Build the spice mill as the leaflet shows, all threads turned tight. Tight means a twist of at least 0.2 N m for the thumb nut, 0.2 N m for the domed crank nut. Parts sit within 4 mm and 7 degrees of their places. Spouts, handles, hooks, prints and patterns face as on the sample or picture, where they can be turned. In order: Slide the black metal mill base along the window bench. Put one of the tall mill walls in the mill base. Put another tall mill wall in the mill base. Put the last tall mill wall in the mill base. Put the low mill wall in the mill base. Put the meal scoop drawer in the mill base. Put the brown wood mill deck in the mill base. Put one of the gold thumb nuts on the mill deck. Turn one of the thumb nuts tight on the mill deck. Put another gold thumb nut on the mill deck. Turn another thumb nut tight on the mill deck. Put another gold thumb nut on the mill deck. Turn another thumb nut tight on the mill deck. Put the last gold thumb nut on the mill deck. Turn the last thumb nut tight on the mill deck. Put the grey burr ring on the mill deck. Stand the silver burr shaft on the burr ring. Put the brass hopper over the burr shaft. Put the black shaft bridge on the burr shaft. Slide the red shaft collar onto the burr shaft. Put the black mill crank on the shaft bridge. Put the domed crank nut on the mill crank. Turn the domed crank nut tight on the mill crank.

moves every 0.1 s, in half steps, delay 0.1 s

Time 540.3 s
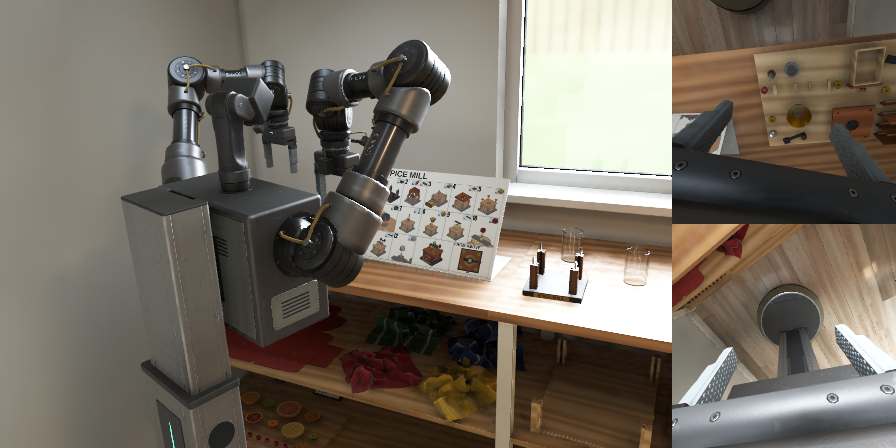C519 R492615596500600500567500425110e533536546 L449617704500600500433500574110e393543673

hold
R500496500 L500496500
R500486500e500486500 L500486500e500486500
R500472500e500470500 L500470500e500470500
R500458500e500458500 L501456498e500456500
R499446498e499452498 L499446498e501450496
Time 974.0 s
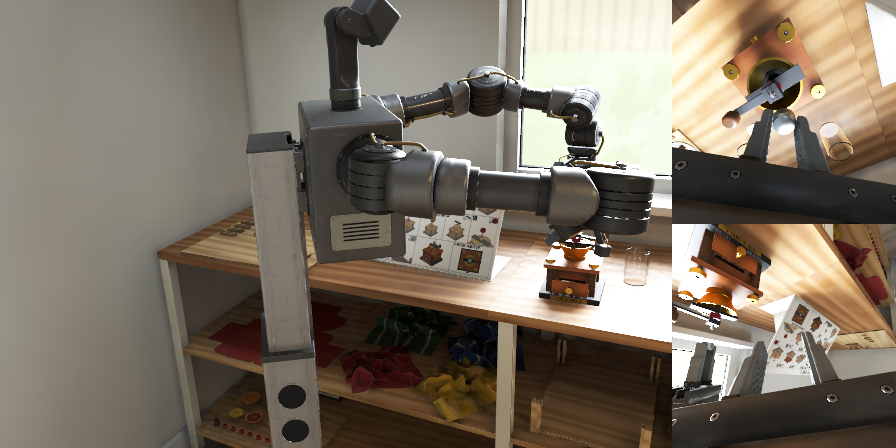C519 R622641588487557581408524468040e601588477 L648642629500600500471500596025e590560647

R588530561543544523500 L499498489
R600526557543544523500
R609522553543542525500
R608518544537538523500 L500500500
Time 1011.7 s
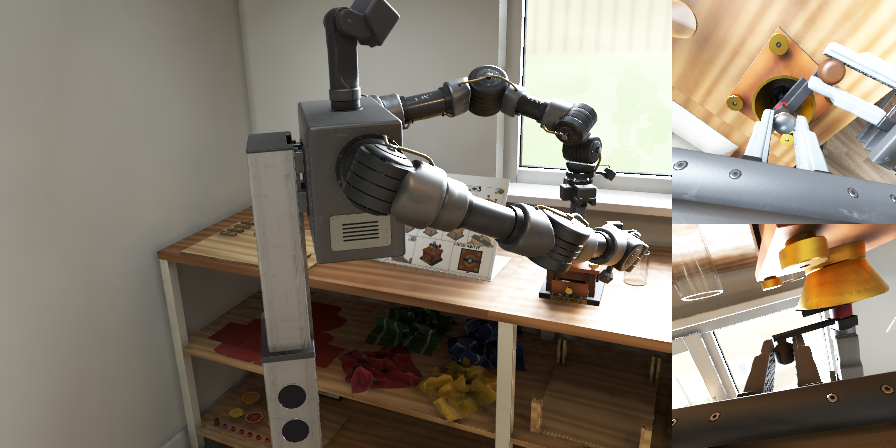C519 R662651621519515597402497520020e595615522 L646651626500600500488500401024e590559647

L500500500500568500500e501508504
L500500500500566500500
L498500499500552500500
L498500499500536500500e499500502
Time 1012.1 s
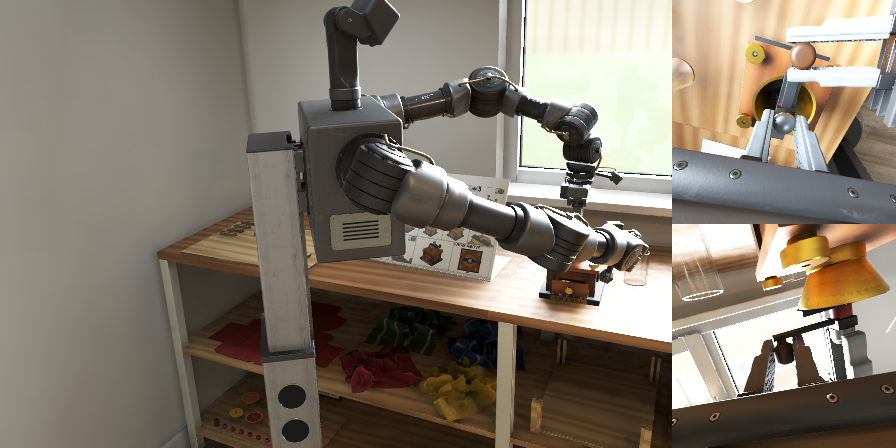C519 R662651621519515597402498520020e594615523 L646651626500600500448500414024e590560647

L498500499500526500500
L500500500500524500500
L500500500500524500500
L498500499500522500500
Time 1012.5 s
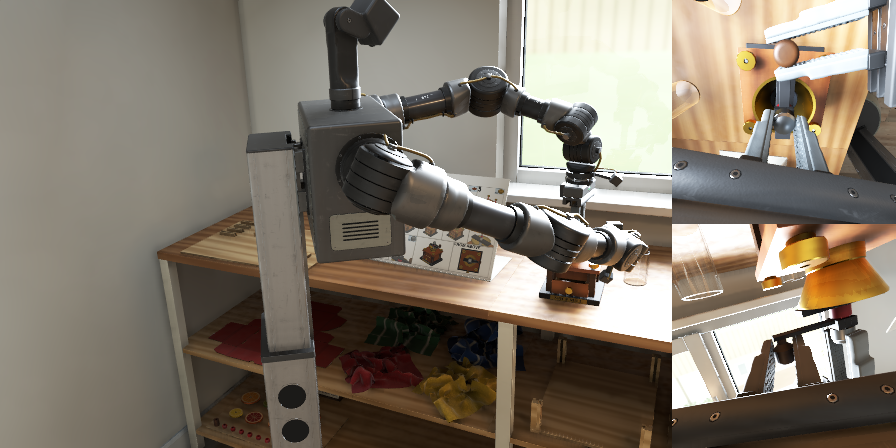C519 R662651621519515597402498520020e595615523 L646651626500600500435500424024e590560647

L498500499501520498500
L498500499500516500500e499502502
L500500500500514500500
L500500500500514500500
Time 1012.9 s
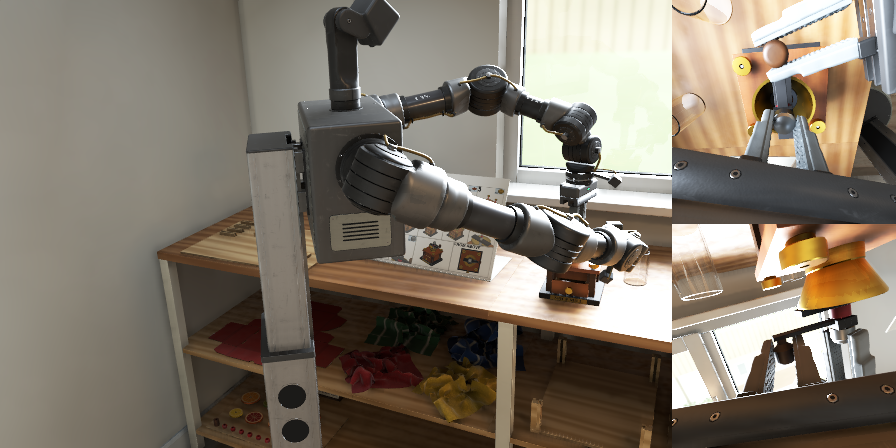C519 R661651621519515597402498520020e595615522 L646651626500600500427500431024e590560647

L500500500500514500500e501506504
L500500500500514500500
L500500500500514500500
L498500499500514500500
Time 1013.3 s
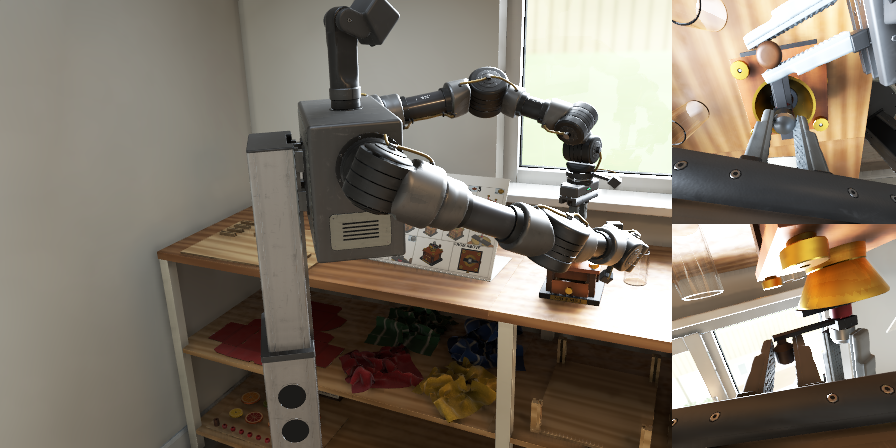C519 R662651621519515597402498520020e594615523 L646651626500600500422500438024e590560647

L498500499500514500500
L498500499500514500500
L498500499500516500500
L498500499500516500500
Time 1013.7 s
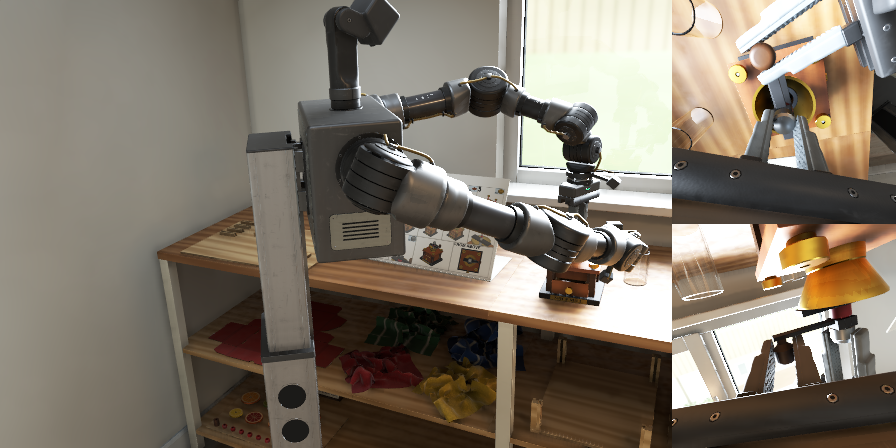C519 R662651621519515597402498520020e594615523 L646651626500600500416500445024e590560647

L498500499500514500500
L498500499500514500500
L498500499500514500500e500502500
L500500500500514500500
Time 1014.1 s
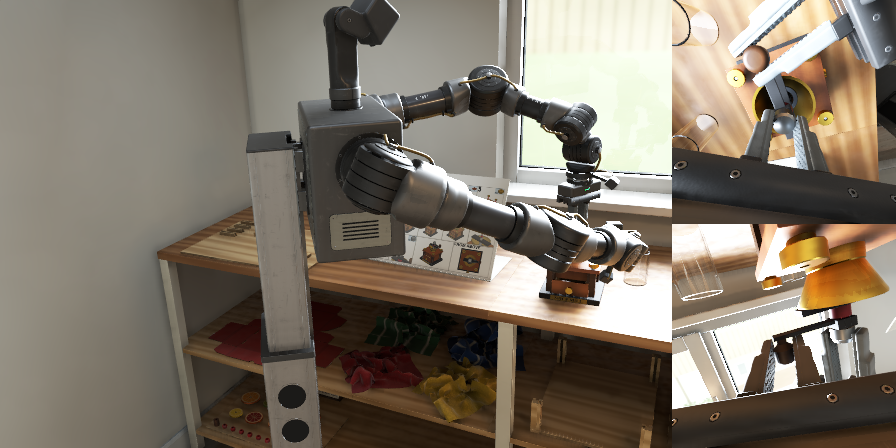C519 R661651621519515597402498520020e594615523 L646651626500600500412500453024e590559647

L500500500500514500500
L500500500500514500500e499502502
L500500500500514500500
L500500500500514500500
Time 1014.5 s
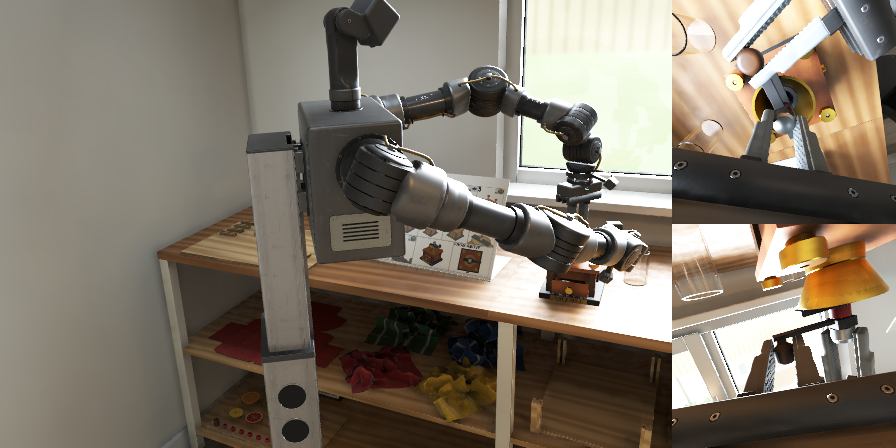C519 R661651621519515597402498520020e595615522 L646651626500600500408500460024e590560647

L498500499501516498500
L498500499501516498500
L498500499500516500500
R500500500500500500500 L500500500500498500500
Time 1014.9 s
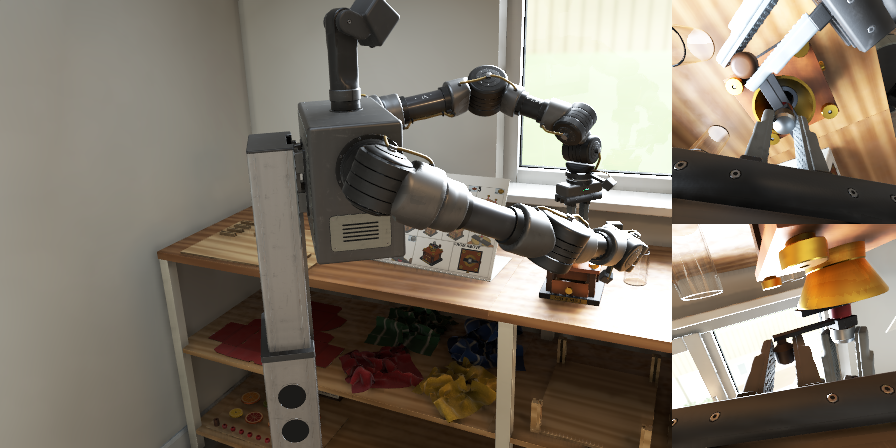C519 R661651621519515597402498520020e595615522 L646651626500600500405500469024e590559647

L500500500500492500500
hold
hold
hold
L500500500500498500514
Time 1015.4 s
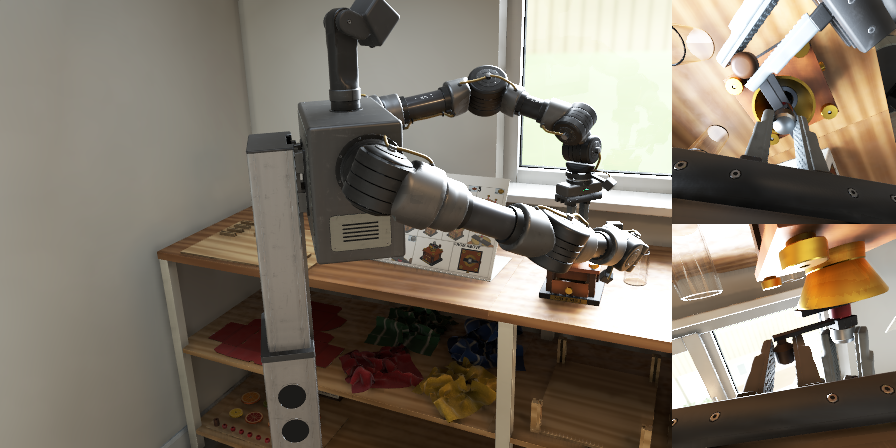C519 R661651622519515597402498519020e595615522 L646651626500600500406500466024e590560647

hold
hold
hold
hold
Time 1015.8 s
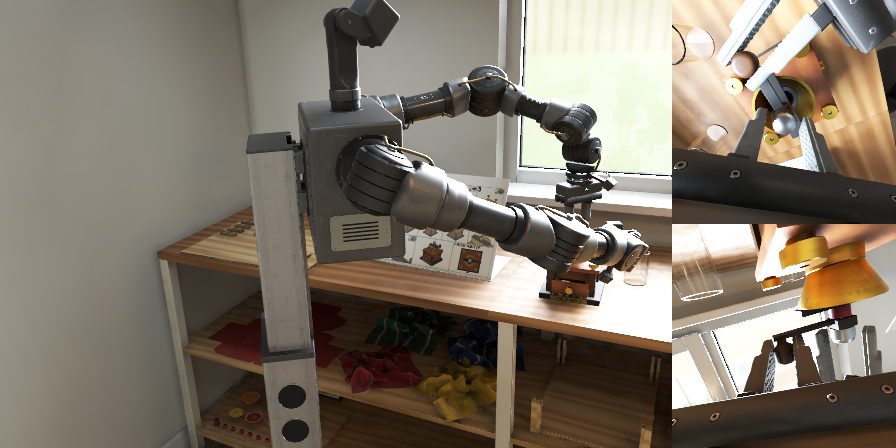C519 R661651621519515597402498520020e595615522 L646651626500600500406500465038e590560647

hold
R500500500500500500520
hold
hold
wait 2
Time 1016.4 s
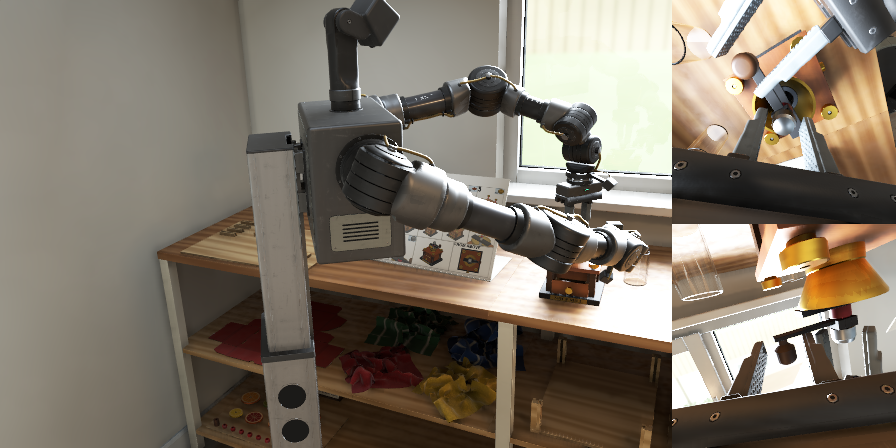C519 R662651621519515597402498520040e595615522 L646651626500600500406500465038e590560647

hold
R493494473 L500478500
R489490447 L500454500
R486488421 L498430499
R483486416 L497422495
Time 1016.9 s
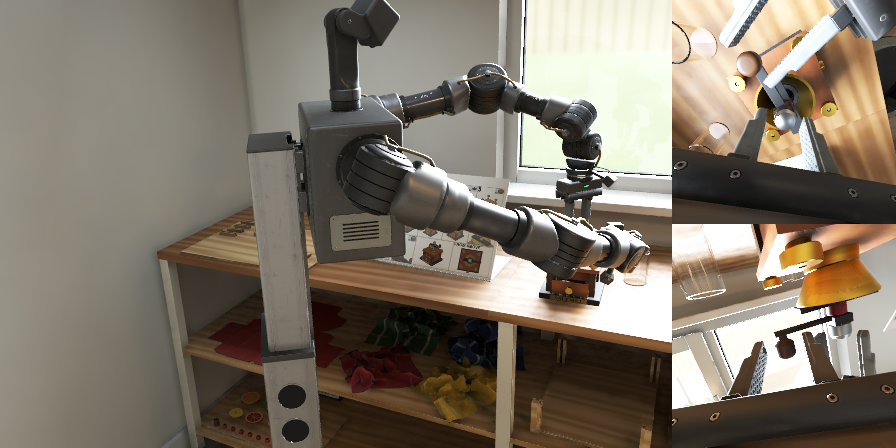C519 R660650616519515597402498520040e596617509 L646646627500600500406500465038e589555647

R486488427 L498422499
R490492449 L499430502
R495496476 L499446502
L499460502
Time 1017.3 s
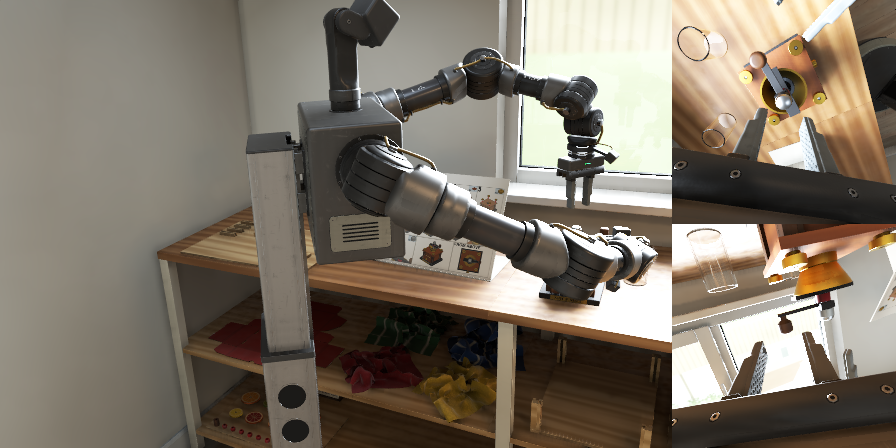C519 R658648602519515597402498520040e595617496 L646630626501600500406500465038e587546646

L500478500
hold
R498500499
hold
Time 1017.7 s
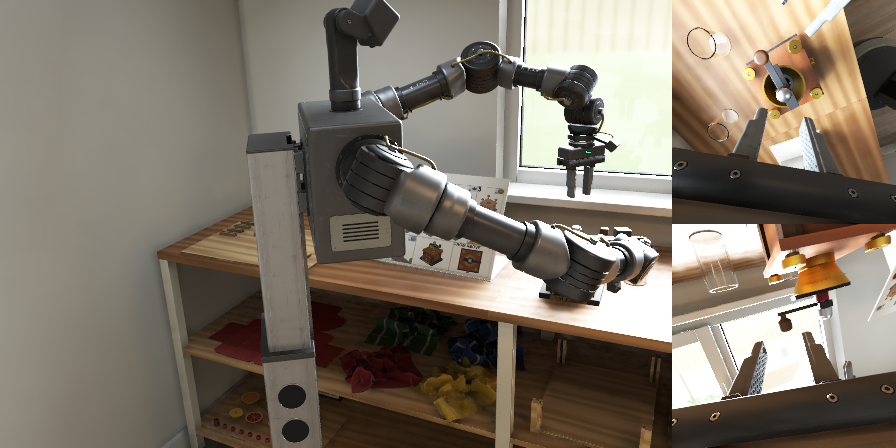C519 R658648602519515597402498520040e595617496 L646627626500600500406500465038e586545646

hold
hold
hold
hold
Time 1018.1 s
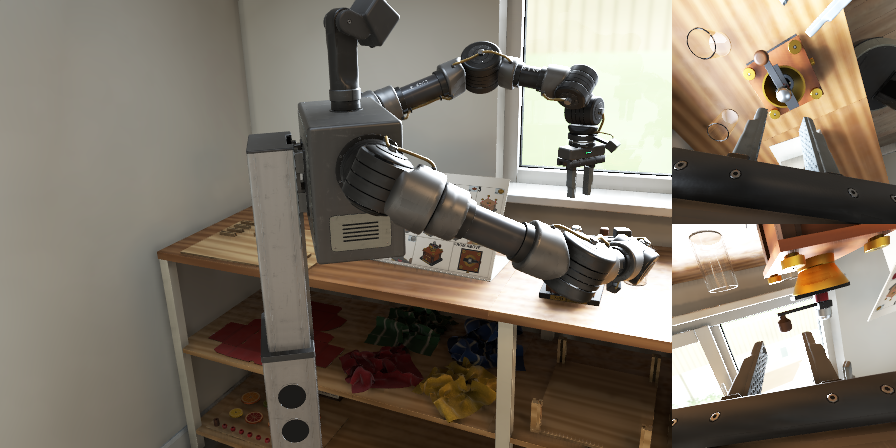C519 R657648602519515597402498520040e595617495 L646627626500600500406500465038e586545646

hold
hold
hold
hold
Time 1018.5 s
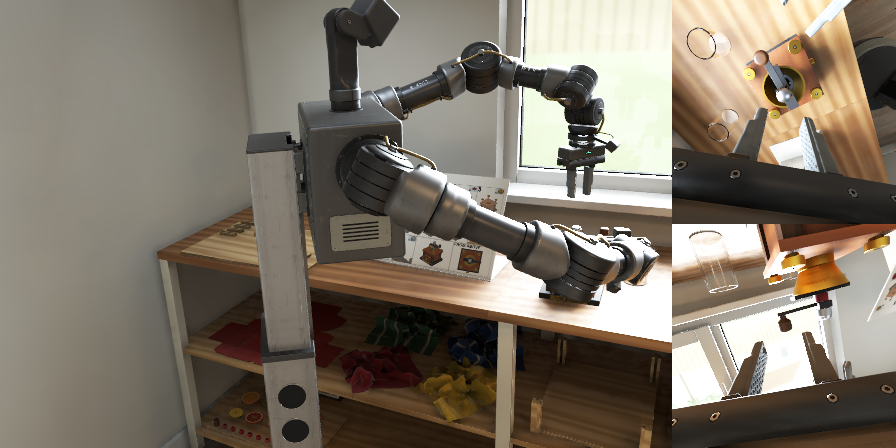C519 R657648602519515597402498520040e595617495 L646627626500600500406500465038e586545646

done
